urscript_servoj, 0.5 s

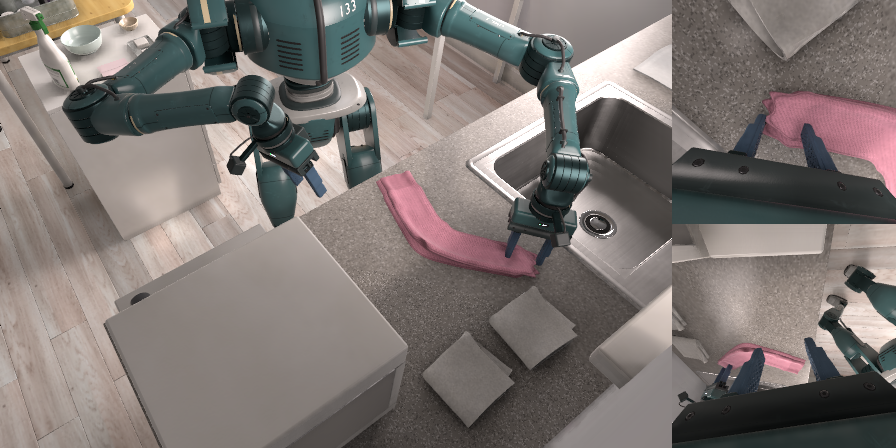R joints 92 43 -77 113 -80 82 -54, 419 -87 155, 7 35 -94, -82 -52 -25, 56. L joints 81 46 -85 70 87 -80 -6, 581 313 16, 10 -10 -99, -49 -87 3, 50. Torso joints 405. Base. Camera 1049 -163 848, -60 12 -79, 22 98 -2
servoj([1.6046, 0.7563, -1.3485, 1.9694, -1.3975, 1.4298, -0.9395]) # right
rq_move(125) # right
servoj([1.4223, 0.8000, -1.4785, 1.2211, 1.5270, -1.3878, -0.1023]) # left
rq_move(139) # left
set_torso([0.405])
set_base([0.000, 0.000, 0.0000])

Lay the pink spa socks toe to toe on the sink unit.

servoj([1.6045, 0.7541, -1.3488, 1.9658, -1.3972, 1.4306, -0.9409]) # right
servoj([1.4110, 0.8004, -1.4826, 1.2703, 1.5116, -1.3820, -0.0511]) # left
rq_move(168) # left
set_base([0.000, 0.000, 0.0002])
